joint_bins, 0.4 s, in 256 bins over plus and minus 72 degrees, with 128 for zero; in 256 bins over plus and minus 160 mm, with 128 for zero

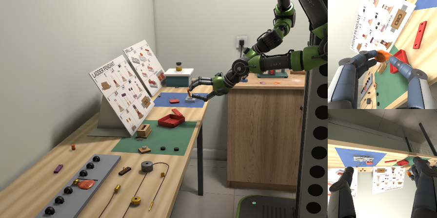R joints -79 -50 134 -54 -91 -22, 261 -123 144, 58 41 -71, -52 85 7, 126, tips 0 -75 146, 12 74 147, -12 74 147. L joints -12 -38 120 0 -40 30, 413 190 134, 97 12 -21, -15 -35 -92, 26, tips 0 24 145, 12 -19 145, -12 -20 147. Torso joints 769. Base. Camera 102 1607 542, 29 -90 -32, -96 -29 -5

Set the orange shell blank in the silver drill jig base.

127 128 128 128 127 128 255 128 128 128 128 128 128 128 128 128 128 128 128 128 128 128 21 128 128 128 128 128 128 128 128 128 128 140 108 134
